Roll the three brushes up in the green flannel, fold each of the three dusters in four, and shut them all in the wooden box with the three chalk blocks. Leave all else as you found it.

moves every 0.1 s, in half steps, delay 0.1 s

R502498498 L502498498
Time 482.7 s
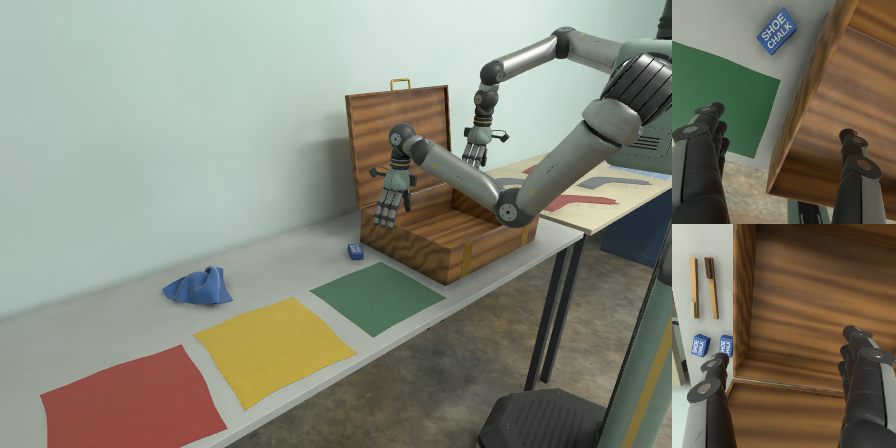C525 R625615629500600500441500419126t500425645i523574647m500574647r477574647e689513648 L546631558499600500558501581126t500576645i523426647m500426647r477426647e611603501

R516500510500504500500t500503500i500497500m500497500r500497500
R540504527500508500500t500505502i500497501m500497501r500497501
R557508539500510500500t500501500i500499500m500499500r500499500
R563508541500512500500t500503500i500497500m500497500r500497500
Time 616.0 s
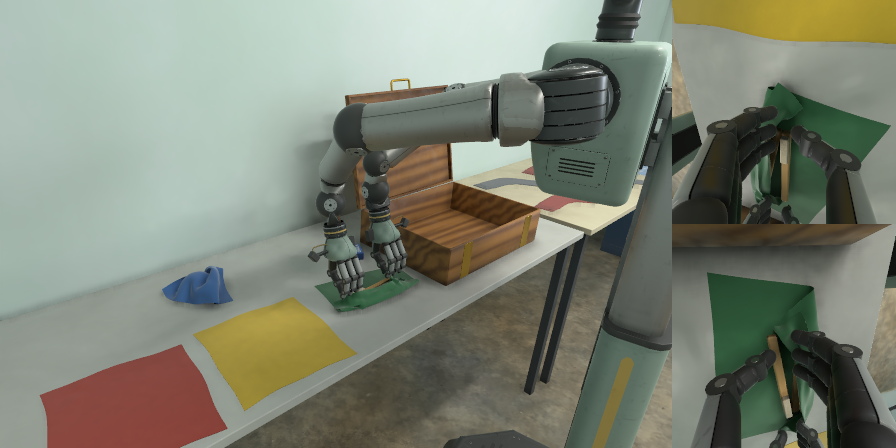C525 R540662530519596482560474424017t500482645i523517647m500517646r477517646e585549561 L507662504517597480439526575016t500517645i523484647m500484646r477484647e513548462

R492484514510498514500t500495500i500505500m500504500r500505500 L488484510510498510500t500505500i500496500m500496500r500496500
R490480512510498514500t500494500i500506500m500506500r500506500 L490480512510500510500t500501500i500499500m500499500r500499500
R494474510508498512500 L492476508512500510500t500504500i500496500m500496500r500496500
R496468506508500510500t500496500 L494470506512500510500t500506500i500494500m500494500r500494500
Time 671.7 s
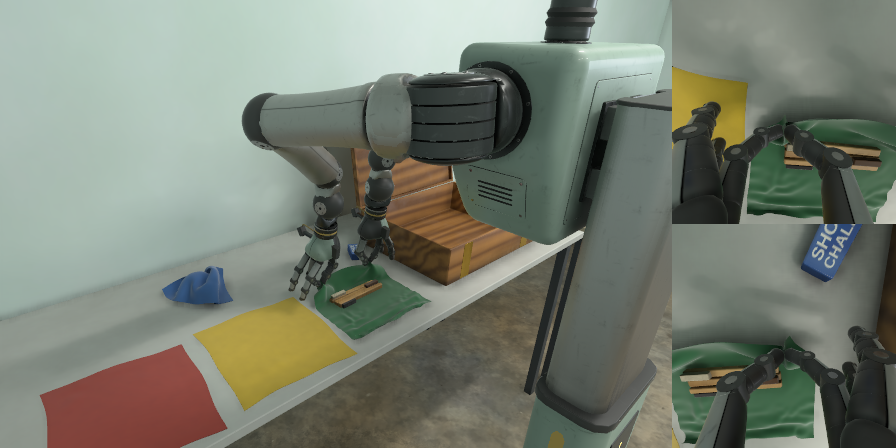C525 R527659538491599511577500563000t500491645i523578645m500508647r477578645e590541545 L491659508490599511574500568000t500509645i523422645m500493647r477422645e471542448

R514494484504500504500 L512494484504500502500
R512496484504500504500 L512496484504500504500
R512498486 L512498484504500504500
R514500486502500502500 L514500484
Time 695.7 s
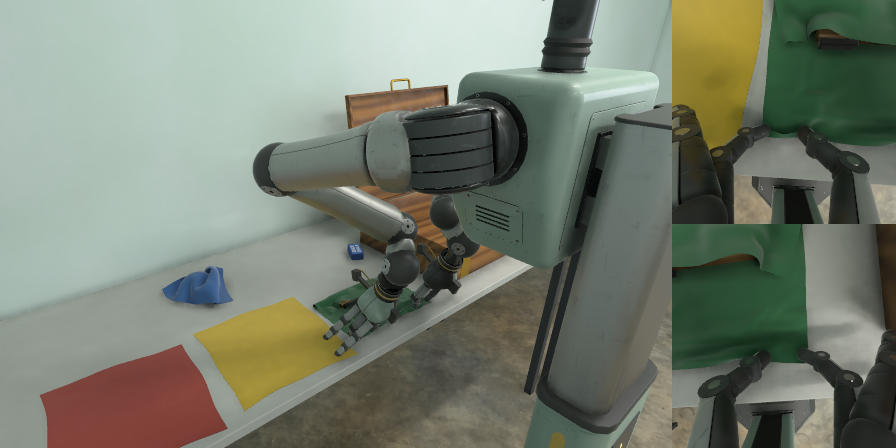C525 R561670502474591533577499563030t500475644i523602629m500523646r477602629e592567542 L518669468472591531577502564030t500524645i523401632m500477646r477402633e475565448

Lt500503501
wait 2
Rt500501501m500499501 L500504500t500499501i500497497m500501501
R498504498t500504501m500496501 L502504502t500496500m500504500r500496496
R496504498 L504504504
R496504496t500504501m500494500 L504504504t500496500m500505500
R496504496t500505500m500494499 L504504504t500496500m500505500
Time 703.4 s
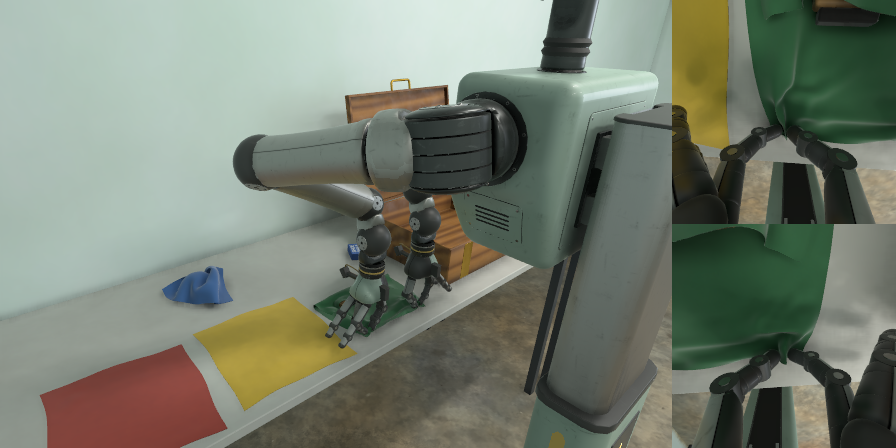C525 R557670500502600501577498563006t500487644i523602630m500511646r477601630e599562547 L521669472498600498577502564003t500512644i523398630m500491647r477399631e468559441

Rt500503501m500496500 L502504500t500496501m500505500
R500504498t500503501m500496500 Lt500496500m500506499
Rt500504500m500495500 Lt500498499m500504498
Rt500499500 Lt500488495i500503502m500519491r500501500
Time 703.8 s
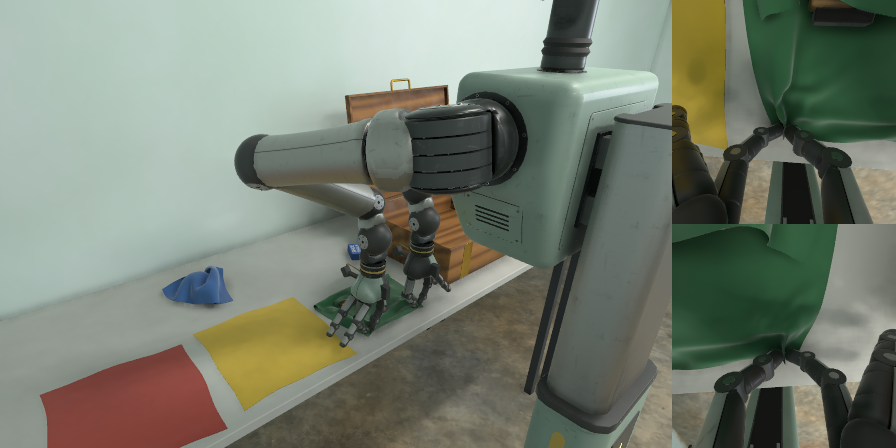C525 R556670500502600501577498563000t500490645i523602630m500508647r477601630e598562546 L521669472498600498577503564000t500509645i523398630m500492648r477399631e469559442

Rt500506497i500499500m500489495r500500499 Lt500480489i500506505m500532481r500503503
R502504500t500516492i500497502m500476486r500498502 Lt500475485i500506505m500538474r500506505
Rt500525486i500494505m500465476r500495504 L500504498i500506505r500506505
Ri500494505r500494505 Li500506505r500506505
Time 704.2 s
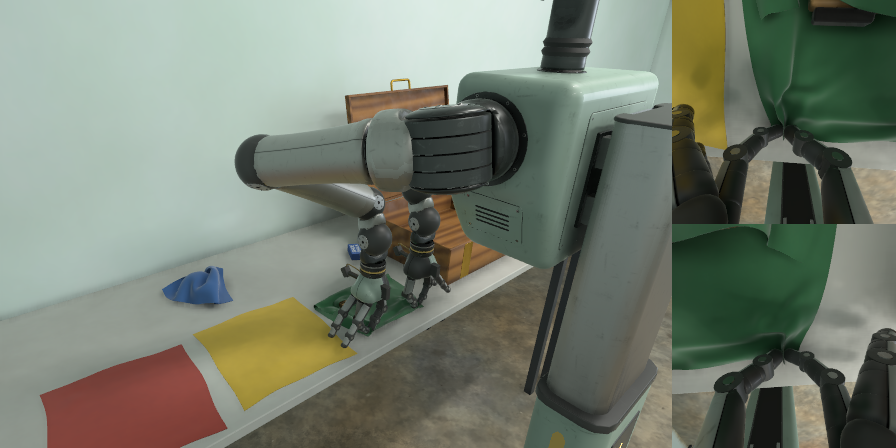C525 R556670500502600501577498563000t500490645i523596635m500507646r477598633e598562546 L521669472498600498577503564000t500509645i523404634m500492647r477404635e469560442

Ri500495504m500465476r500493505 Li500507505r500506504
Ri500496503r500493505 Li500507504
Li500507504r500503502
Rr500494504 Li500507504r500505503
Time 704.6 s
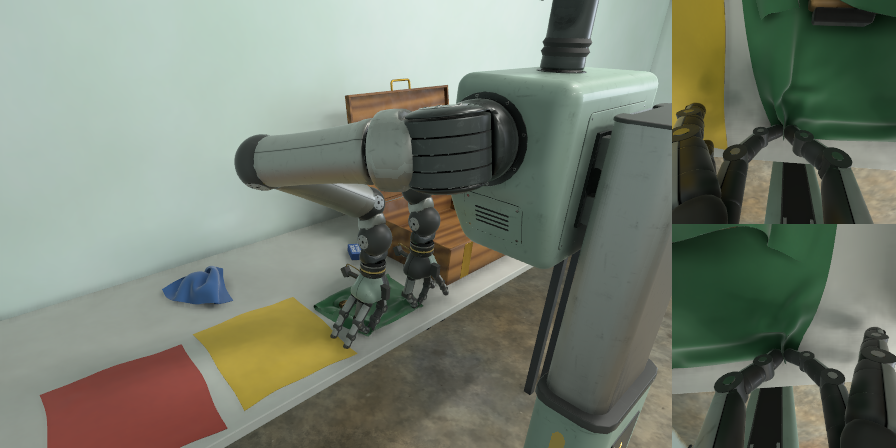C525 R556670500502600501577498563000t500490645i523591639m500507646r477590639e598562546 L521669472498600498577503564000t500509645i523412640m500492647r477411639e469560442

Ri500498501 Li500507504
Li500507504
L500502498i500506503r500503501
R500498502500500502500i500497502 L498498500502502500500
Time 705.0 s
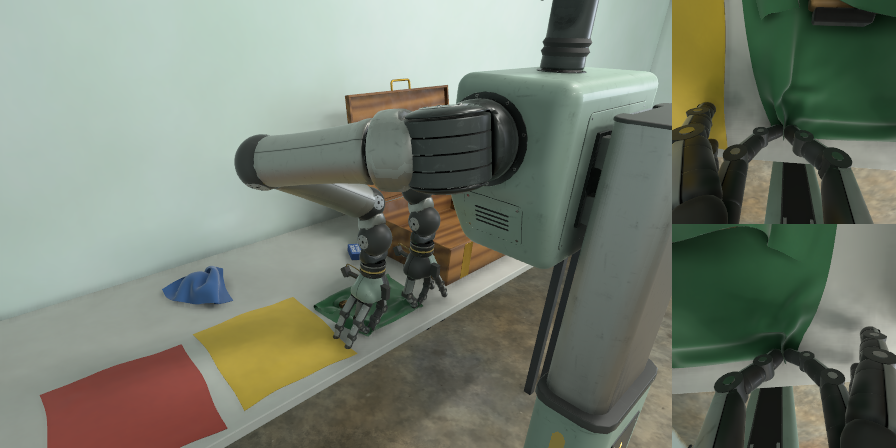C525 R556670500502600501577498563000t500490645i523588640m500507646r477586642e598562546 L521669472498600498577503564000t500509645i523420644m500492647r477415642e469560442

R498492504i500496502 L496492500502502498500r500503501
R496486504500498502500 L496486502502500498500r500504502
R494482504 L496482504502500498500i500501500r500505502
R494482504i500497501 L496482504
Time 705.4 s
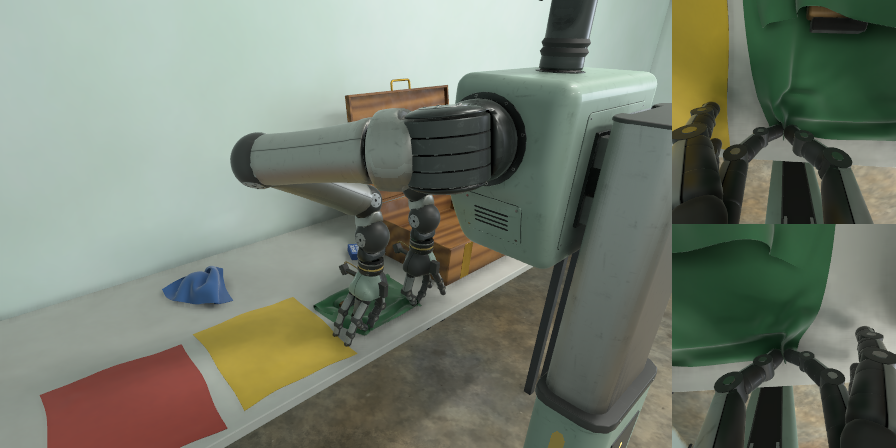C525 R556668501500600501577499564000t500490645i523584642m500507646r477586642e599561547 L520667473499600499577501564000t500509645i523422645m500492647r477419644e467558441

R494482506i500496502 L496482506
R494480508i500496502 L494480508
R494480508i500496502 L492480508
R494480508 L492480508
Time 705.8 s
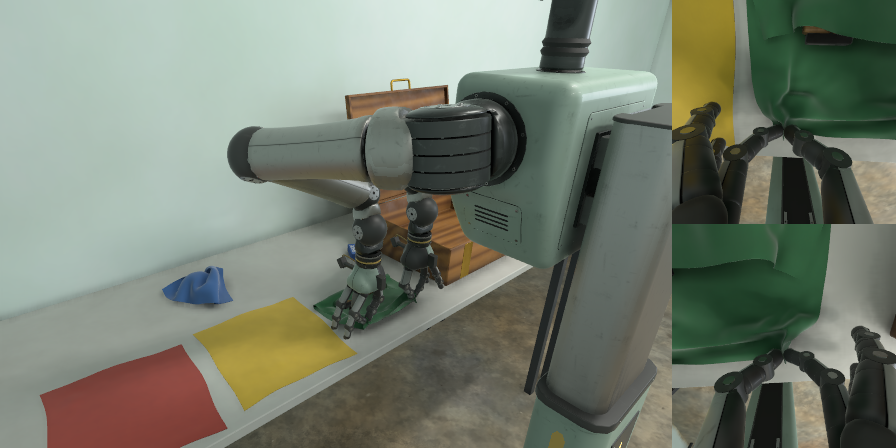C525 R554664503500600501577499564000t500490645i523581644m500507646r477586642e600558548 L519663475500600500577500563000t500509645i523423645m500492647r477422645e466556440

R492480510498500500500 L492480510
R490478512i500498500 L490478512
R488476512498500498500 L488478514498500498500
R488478514 L488478514
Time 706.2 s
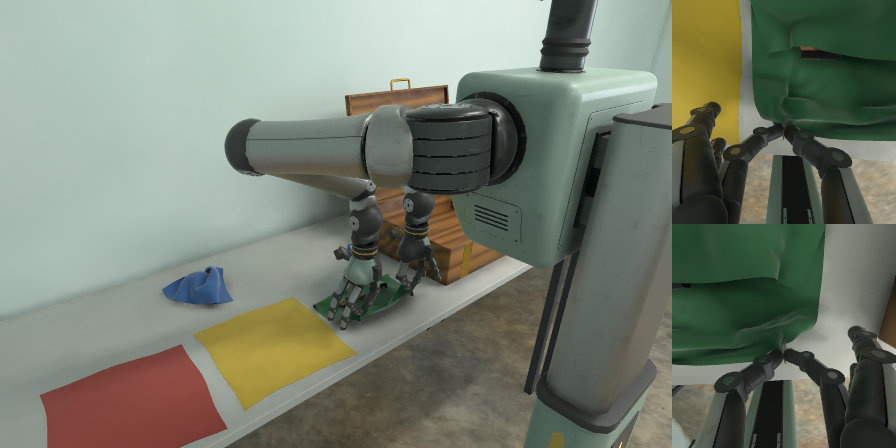C525 R552659506501600499577500564000t500490645i523577645m500507646r477586642e600554549 L517658478501600499577500563000t500509645i523423645m500492647r477422645e465552440

R486478516498500498500 L486478516496500498500
R486478516496500498500 L486478516496500498500
R486476516 L488478516498500498500
R486478516498500498500 L486478516498500498500
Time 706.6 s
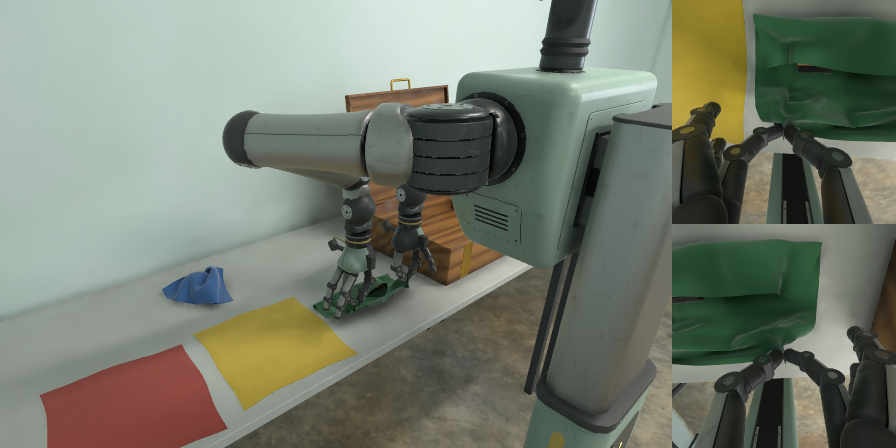C525 R549654510502600497577500564000t500490645i523577645m500507646r477586642e600550549 L513654481502600497577500564000t500509645i523423645m500492647r477422645e465548440

R484480516498500498500 L484480518498500498500
R484484518498500498500 L484484518498500498500
R482484520498500498500 L484486520496500498500
R482486520498500496500 L484486522496500498500
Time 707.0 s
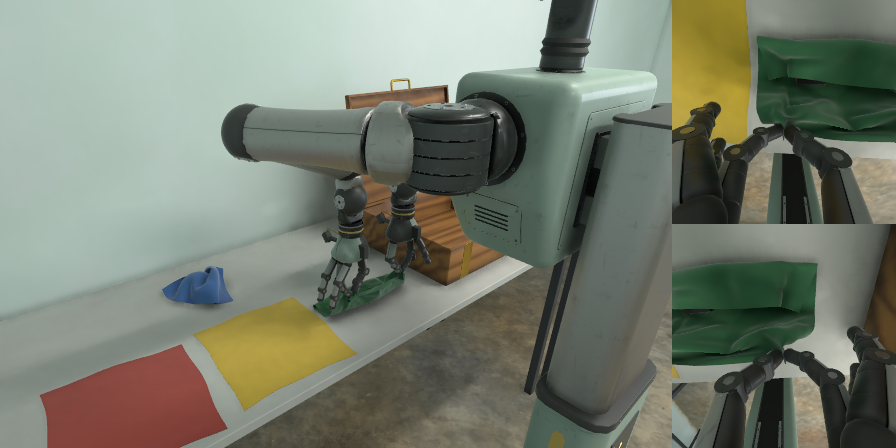C525 R545650514504600495577500564000t500490645i523577645m500507646r477586642e600548549 L510650486504600495577500564000t500509645i523423645m500492647r477422645e465545440

R482488520498500496500 L482486522498500498500
R482488520496500498500 L480488520498500498500
R482490522 L482492520498500498500
R482494522498500498500 L482494522498500498500
